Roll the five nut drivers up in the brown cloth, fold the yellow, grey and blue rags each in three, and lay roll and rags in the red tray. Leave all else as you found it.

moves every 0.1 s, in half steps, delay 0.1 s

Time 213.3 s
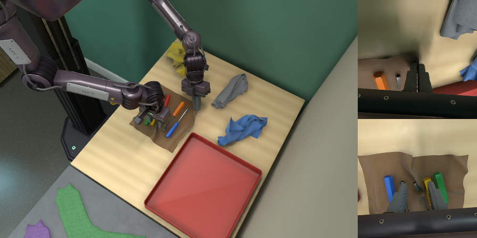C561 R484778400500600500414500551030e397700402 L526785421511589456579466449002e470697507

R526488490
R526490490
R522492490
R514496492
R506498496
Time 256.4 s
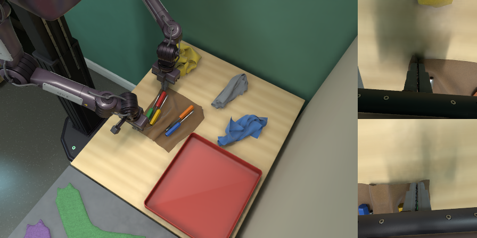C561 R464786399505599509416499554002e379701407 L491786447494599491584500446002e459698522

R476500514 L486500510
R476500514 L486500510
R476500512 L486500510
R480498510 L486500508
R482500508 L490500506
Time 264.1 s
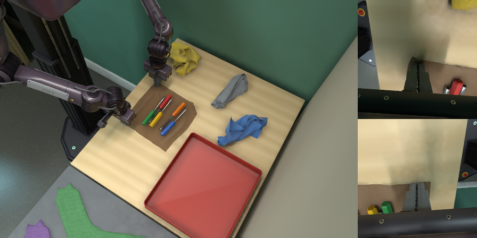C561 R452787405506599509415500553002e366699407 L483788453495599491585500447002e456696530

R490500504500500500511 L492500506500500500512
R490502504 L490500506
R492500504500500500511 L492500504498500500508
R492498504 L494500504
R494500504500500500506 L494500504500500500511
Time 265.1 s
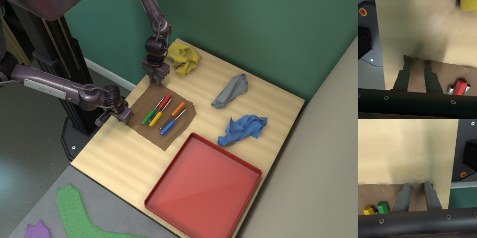C561 R450786407506599509415500553028e364699407 L481787455494599491585500447028e455695532

R498462500 L498460500
R500466500 L498464500
R498474500 L500474500
R498486500
hold
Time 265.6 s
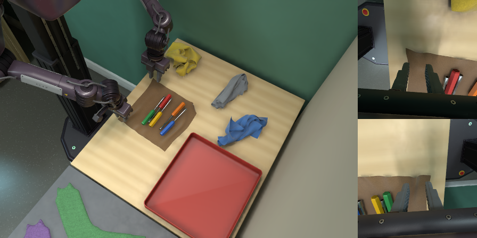C561 R450778407506599509415500553028e362698410 L481778455495599491585500447028e452696532

L498498500
hold
hold
hold
R508498496 L512500492500500500504
R518496488 L526500484500500500511
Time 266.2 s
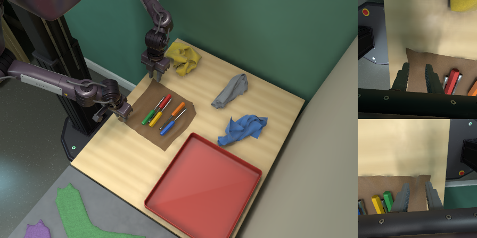C561 R450778407506599509415500553028e362698411 L481778455494599491585500447028e452696532

R528492480 L540498476502502498500
R534492476500500500503 L550498470502502498519
R540492474 L554500466502500498500
R542492472500502500504 L554500468504500498514
R540492472 L548500472504500498500
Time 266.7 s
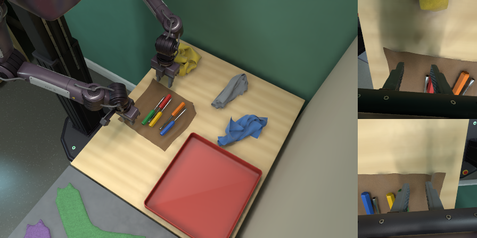C561 R457777402506599509415500553028e370700411 L491778449495600492584500446047e458698522

R538494474 L540498474502500498506
R538496474 L532500480502500496500
R538496474498500500500 L524502484
R540498474 L518510486
R540498474 L516518488
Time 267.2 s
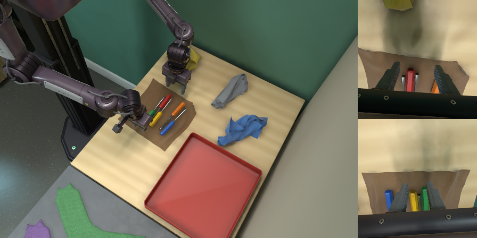C561 R470776394506599509416500554032e382702409 L503779441497600495584500446061e465698513

R538498474 L512524490
R536498476 L510524490
R530498478e538496492 L506520492
R526498482 L504514494
R522498486 L496506496
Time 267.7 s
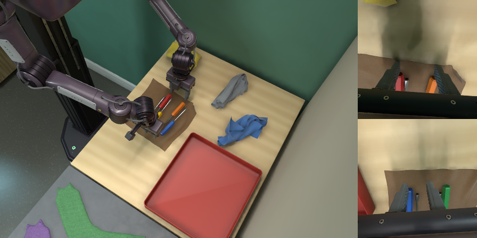C561 R481776387506599509416500554032e393701405 L507785438497600495584500446061e470697509

R518498486 L494500496
R514502488 L494498494
R514504490 L492500492
R514504492 L490500488
R512504492 L490498488
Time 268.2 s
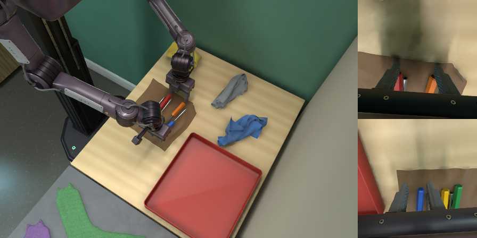C561 R486776384506599509416500554032e399700402 L506786436497600495584500446061e470697508

R508504494 L490498486
R504504496 L490498486
R500504498 L490498490
R500502498 L492498494
hold
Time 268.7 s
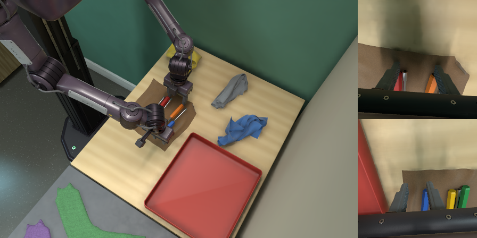C561 R489778382506599509416500554032e402699400 L504786433497600495584500446061e469697506

hold
hold
R498502500 L502488502502494500496
R498504500 L508478506502488500488
R498504500 L512474506502482500500
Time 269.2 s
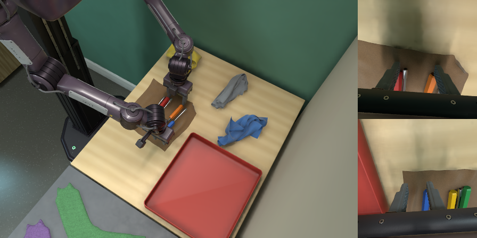C561 R489779382506599509416500554032e403699400 L505785433497600496586500449061e469697505

R498504498502500500500 L518474504502476502483
R498506498 L522482494500470502500
R498506500 L528494486500466502491
R498504500 L536498476502462502500
R498502500 L542498472502462502495
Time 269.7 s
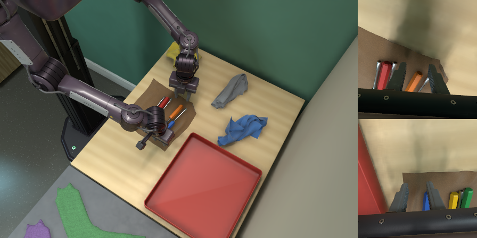C561 R489780381506599510416500554032e404698399 L511781431497600496596502473039e467698502

R498502500 L540498472500462502500
R498504500 L538498474500464502495
R498504500 L530498480500464502500
R498506502 L522498486500464500500
R498508502 L510504494500476500500
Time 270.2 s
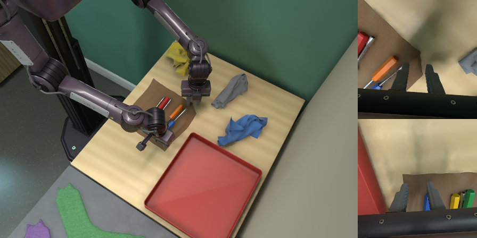C561 R489782381506599510416500554032e404698399 L522781424496600495599505509029e472695491

R498512500 L502510500500490500500
R498518500 L498518502
R498520500 L498524502
R498516500 L498522500
R498510500 L498516500
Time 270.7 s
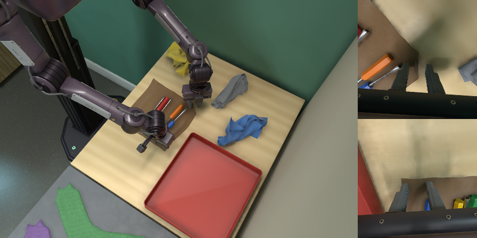C561 R489786381506599510416500554032e405698398 L523786424496600495598505517029e473694489

R498504502
L498500502
hold
hold
hold
hold
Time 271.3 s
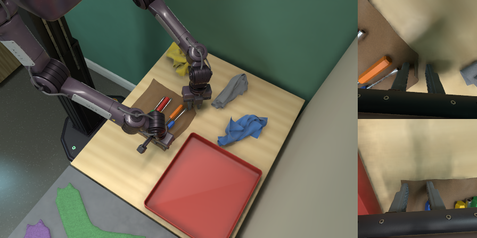C561 R489788381506599509416500554032e406697397 L523788424496600495599505517029e474694488

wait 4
R500500502 L498500502
R500502502 L498502502
L498504500
hold
R498502500
R498504500500500500496 L498502500498500500495
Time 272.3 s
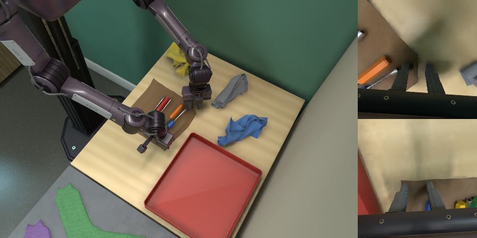C561 R489788381506599509416500554032e406697397 L523788424496600495598504517029e474693488

R496504502 L496502500
R494502502500500500490 L494502500500500500492
R494502504 L492502500
R492502504500500500490 L492502500500500502488
R492502504500500500496 L490502500
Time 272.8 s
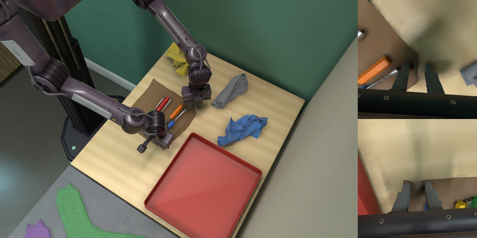C561 R489788382506599509416500554022e406697397 L523788424497600495598504517021e474694488

R492504504500500500490 L490502500498502500495
L488502500
R492504504500500500494 L490502500500500500494
R488502506500500502494 L488504500500500502494
R490504504 L488504502500500502495
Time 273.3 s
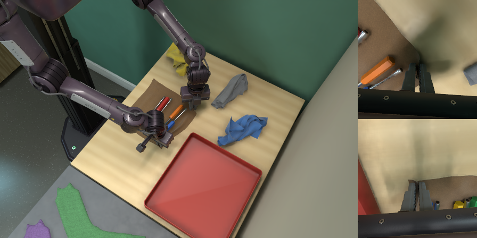C561 R488788382506599509416500554004e405698398 L521788423497600494599504516003e473694489

R494504502500500500495
hold
hold
hold
hold
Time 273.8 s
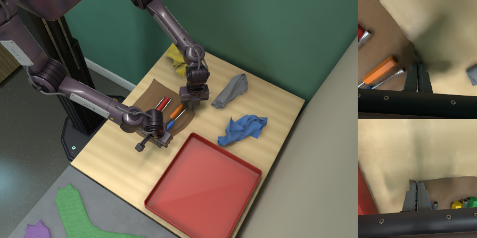C561 R487788382506599509416500554002e404698398 L520788423496600494599505516002e473694489

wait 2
R494500504 L494498504500502498500
R494494504500500498500 L492492504
R492488504498500496500 L494482504498506496500
R492482504496500496500 L492472506496508494500
R492480504496500496500 L488470508496510494500
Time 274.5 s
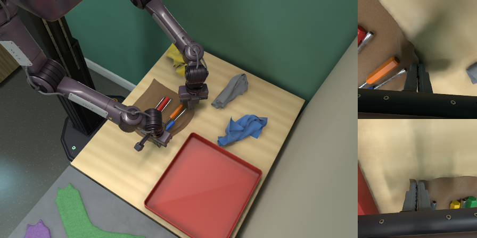C561 R487787383507599508416502554002e401699399 L519786424498600494599503514002e471696492

R490478506496500494500 L488472508496510494500
R490480506496500494500 L488474508496510494500
R490482506496500494500 L488474510496510492500
R488482506496500492500 L484476512496512492500
R486482508496500492500 L480476514494512492500
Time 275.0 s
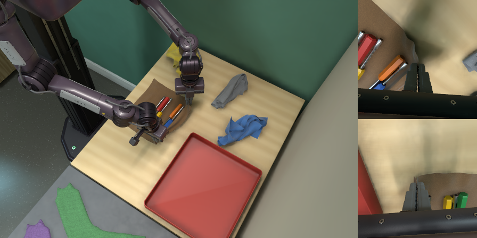C561 R484781384512599504416508554002e394700400 L517779426504599490600497505002e466698500

R486484508496500492500 L480476516494512492500
R486484510494500492500 L478480516496512492500
R484486510494500494500 L478484514496510492500
R484490510496500492500 L480488514494510492500
R484492510494500490500 L480490516494512490500
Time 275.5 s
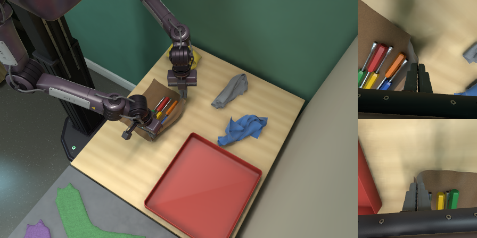C561 R481777386519598500417516553002e384701401 L511773429510598485599489494002e462699511

R484494512494500490500 L476494516494512488500
R482496510494500490500 L476496516494512488500
R480496510492500490500 L476496516494514488500
R482496512492500490500 L478496516494512488500
R484498512494500490500 L478498516496510488500
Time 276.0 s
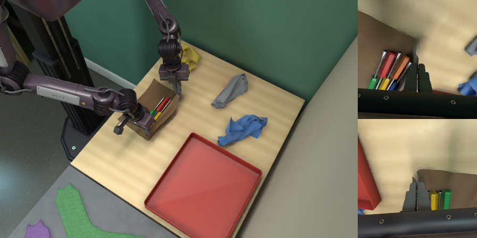C561 R477776389528596494419527552002e374700397 L505771433518596478596478483002e462696525

R486498508496500492500 L482498512496508490500
R488498506498500494500 L486498508496506494500
L492500506498504498500
hold
hold
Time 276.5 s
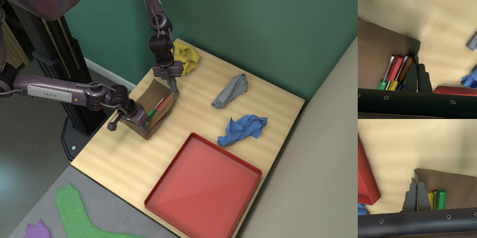C561 R474775391534594491421534551002e368698395 L501771436523593473593471478002e464693533

L498498500
hold
hold
L498498500e476510494
Le452518488
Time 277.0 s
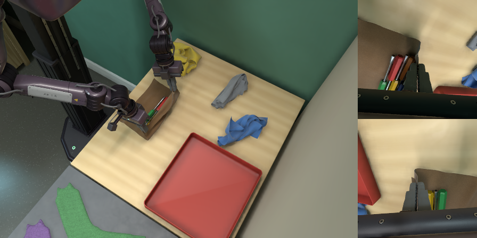C561 R474775391534594491421534551002e368699395 L501771436523594473593471478002e464693533

Le442518486
Le444516482
Le448514482
Le468508486
L500500502
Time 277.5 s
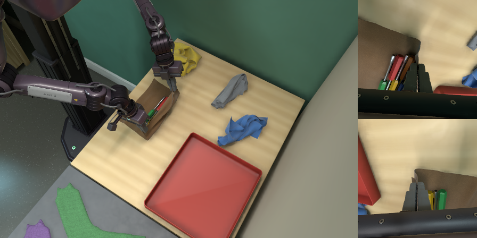C561 R474775391534594491421534551002e368699395 L501771436523594473593471478002e450697529

L500500502500500498500
hold
hold
R496500502498500498500 L494500502500500498500
R492502504496500496500 L490500506498502494500
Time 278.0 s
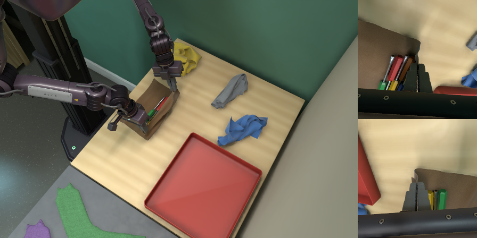C561 R474775391534594491421534551002e368699395 L501771436523593473593470478002e449697529

R490502506494500492500 L488502510496504492500
R488502508492500490500 L484506512496504490500
R486504510492500488500 L482508512494504488500
R484506508492500488500 L482508514494504486500
R486506508492498488500 L482510512494504486500
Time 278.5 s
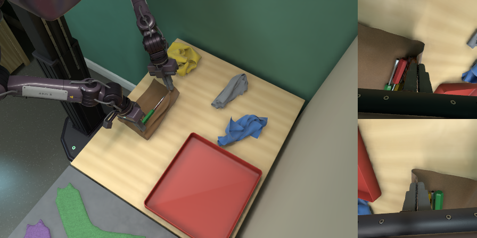C561 R471777393542590486424543549002e364697391 L498773439530590468589461476002e451694535

R488506508490500488500 L484510512494504486500
R486508506490500488500 L484512512494504486500
R488508506492500488500 L484512510494504486500
R488510506492500488500 L486514510494504484500
R488510506492500486500 L488514510494504484500
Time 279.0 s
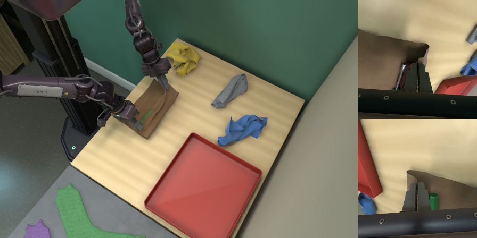C561 R468779395552583479429555544002e360695389 L494776441540583462582449475002e452692540

R490512506490500486500 L488516510494504484500
R490512506490500488500 L488518508494504484500
R492512506492500488500 L488518506494504486500
R492512504494500488500 L490516506494504488500
R494508504494500490500 L492514506496502490500
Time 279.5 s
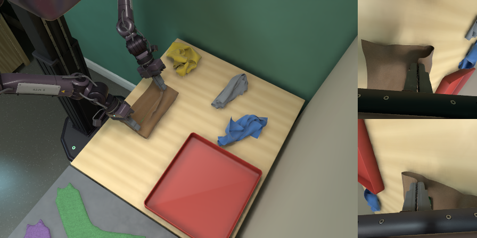C561 R466782396561574473437567539002e359695391 L491781443550575456573436475002e450692540

R496504504496500494500 L494510504498500492500
R496502502
hold
hold
R498500500
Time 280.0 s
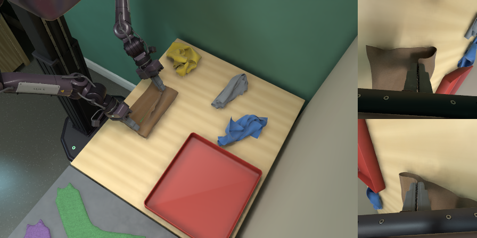C561 R465783396564571472439570538002e359695392 L490783444553572455570433476002e448693539

hold
R496500502 L496500504
R494502504 L494502504
R492502504 L494504506
R492502504 L494504506
R492502504500502500500 L494504504
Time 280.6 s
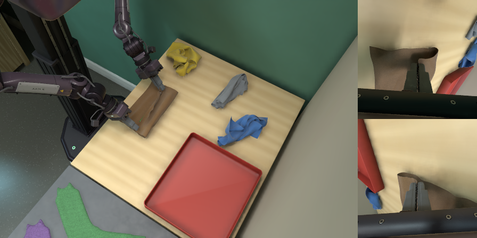C561 R464784397564571472439570538002e359695392 L489784444553572455570433476002e448693539

R494502504 L494502504500502500500
R496502502
L498500502
hold
R498498500
hold
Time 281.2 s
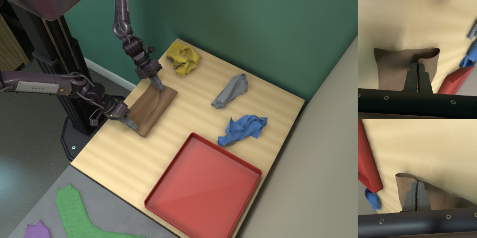C561 R463785398564572471439570539002e359695393 L488784445552572454570433475002e448692540

hold
R498498500500500500510 L498500502500498500510
R498498500500500500506 L498498502500498500506
R498498500500500500509 L498498502500500500509
R498498502
R498496502500500500513 L498498500500500498503
R498496502 L498496500
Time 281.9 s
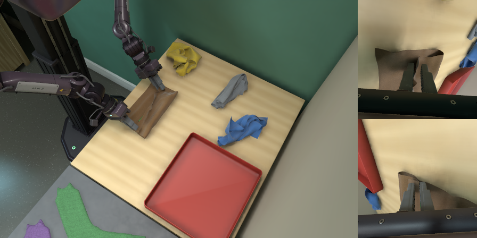C561 R463784397564572471439569539007e358695393 L488784445552572454570433476011e448692540

R496496502500498500505 L496496500500500500514
R496496504 L496496502
R494494506502500502503 L494494502504498502503
R486490510504500506500 L490490502508498504500
R478486512506500508504 L486488504510500504504
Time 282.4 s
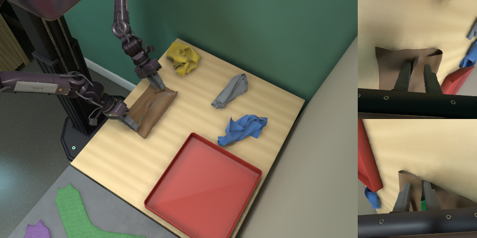C561 R463784398564572472439569538023e358695392 L488784445553572455570433475023e447692540

R478486512508500510500 L488488502512500504500
R486484510508500512506 L490486498514500508506
R494484510512500516500 L492484494518500512500
R500484510514500520505 L496482492522502516505
R502482510514498520500 L498482488520504516500
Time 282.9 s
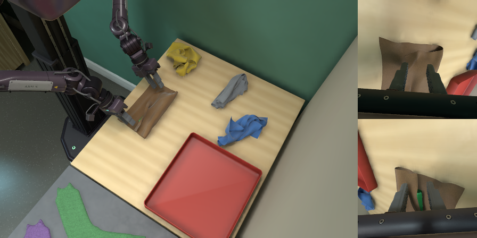C561 R458780401555581479431558544033e354693390 L485780445547581465575443467033e447692540

R504482510514498518500 L498482488518504516500
R504486508512500514500 L496484490514502512500
R502490508508500510500 L498486492510500508500
R500494506 L498494498506500504500
R500496502500500502503 L500498500502500502503
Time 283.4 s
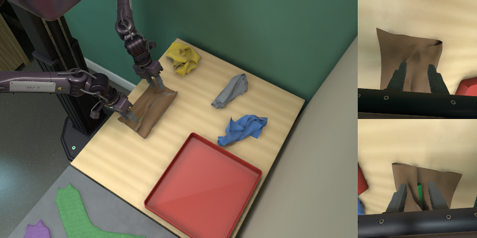C561 R459776403541590488423542549038e355693390 L485776442535591477581458458038e449694536

hold
hold
hold
R498500502500500500503
hold
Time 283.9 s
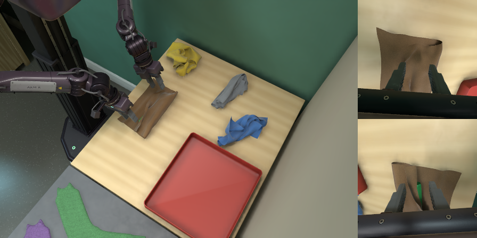C561 R460775403541591488423541549041e355693390 L485776442534591478581459458041e449694536

hold
hold
R508498500502500502500 L498498500500502502500
R518496500506500504500 L500498498502502504506
R530494500508500508500 L502496496504502506500
R536494498510500512500 L502496494504502508511
